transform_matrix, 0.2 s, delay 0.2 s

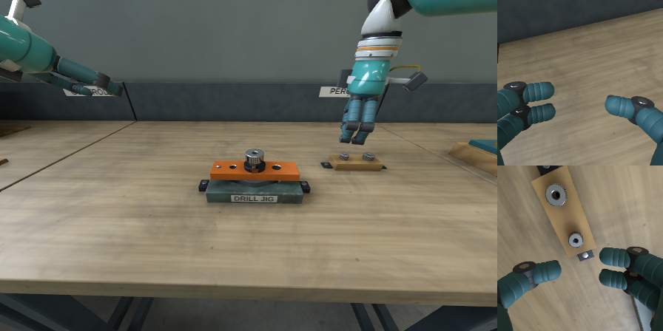R 538 -214 921, 0 0 -100, -94 34 0, 34, tips 0 -26 129, 12 25 130, -12 25 130. L 551 284 1017, 79 -21 -58, -32 -94 -9, 45, tips 0 32 129, 12 -31 130, -12 -30 130. Base. Head 0 32. Camera 198 0 1065, 85 0 -53, 0 -100 0
right matrix: -0.340 -0.941 -0.001 0.538 -0.941 0.340 0.005 -0.214 -0.004 0.002 -1.000 0.921; gripper: 0.034; thumb: 0.000 -0.026 0.129; index: 0.012 0.025 0.130; middle: -0.012 0.025 0.130
left matrix: 0.526 -0.321 0.788 0.551 -0.260 -0.942 -0.210 0.284 0.810 -0.094 -0.579 1.017; gripper: 0.045; thumb: 0.000 0.032 0.129; index: 0.012 -0.031 0.130; middle: -0.012 -0.030 0.130
base: 0.000 0.000 0.000
head: 0.001 0.558

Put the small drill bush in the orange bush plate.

right matrix: -0.340 -0.940 -0.001 0.540 -0.940 0.340 0.013 -0.222 -0.012 0.005 -1.000 0.890; gripper: 0.026; thumb: 0.000 -0.020 0.128; index: 0.012 0.021 0.129; middle: -0.012 0.020 0.130
left matrix: 0.527 -0.321 0.787 0.551 -0.260 -0.942 -0.210 0.284 0.809 -0.094 -0.580 1.016; gripper: 0.046
head: -0.001 0.557
